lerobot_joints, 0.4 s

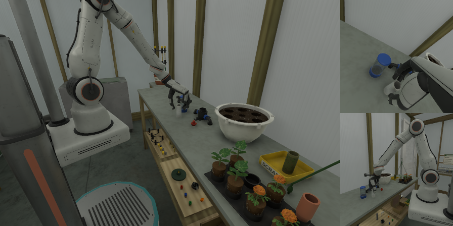R joints -6 13 128 -73 31 92, 582 -24 73, -2 0 -100, 79 -61 -1, 50, tips 21 31 176, 34 102 178, 9 102 178, -14 57 94, -31 56 85. Torso joints 500. Base. Camera -79 -722 455, 59 70 -41, 76 -65 -2
{"j1.pos": -5.6, "j2.pos": 12.7, "j3.pos": 127.6, "j4.pos": -73.1, "j5.pos": 31.0, "j6.pos": 91.9, "grip.pos": 37, "thumb_x.pos": 21.3, "thumb_y.pos": 30.6, "thumb_z.pos": 176.3, "index_x.pos": 33.6, "index_y.pos": 102.0, "index_z.pos": 178.1, "middle_x.pos": 9.0, "middle_y.pos": 102.4, "middle_z.pos": 178.0, "ring_x.pos": -14.3, "ring_y.pos": 56.7, "ring_z.pos": 93.7, "little_x.pos": -30.6, "little_y.pos": 55.6, "little_z.pos": 85.0, "t1.pos": 500.2, "forward.pos": 0.0, "left.pos": 0.0, "turn_left.pos": 0.0}

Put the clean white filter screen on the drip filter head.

{"j1.pos": -5.7, "j2.pos": 12.6, "j3.pos": 127.7, "j4.pos": -73.6, "j5.pos": 31.0, "j6.pos": 92.4, "grip.pos": 32, "thumb_x.pos": 21.3, "thumb_y.pos": 34.6, "thumb_z.pos": 176.3, "index_x.pos": 33.6, "index_y.pos": 97.0, "index_z.pos": 178.1, "middle_x.pos": 9.1, "middle_y.pos": 97.4, "middle_z.pos": 178.0, "ring_x.pos": -14.3, "ring_y.pos": 56.8, "ring_z.pos": 93.9, "little_x.pos": -30.2, "little_y.pos": 55.6, "little_z.pos": 85.0, "t1.pos": 500.3, "forward.pos": -0.1, "left.pos": 0.1, "turn_left.pos": 0.0}
